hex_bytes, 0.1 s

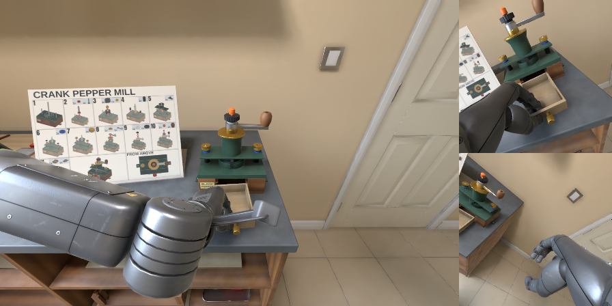R 320 60 185, 0 100 0, -1 0 100, 36, tips 15 21 124, 23 72 125, 6 72 126, -10 40 66, -21 39 60. L -9 328 240, 24 95 19, 10 17 -98, 0, tips 16 -39 124, 24 -54 126, 6 -54 125, -10 -43 55, -22 -42 51. Base. Head 0 17. Camera 363, 0 52 85, 100 0 0

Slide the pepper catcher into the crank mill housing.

800800800800800800A1A8008008008008008008008008008008008008008008008027F980B800800800FFF800800800800800800800800800800800800800800800800800800800800
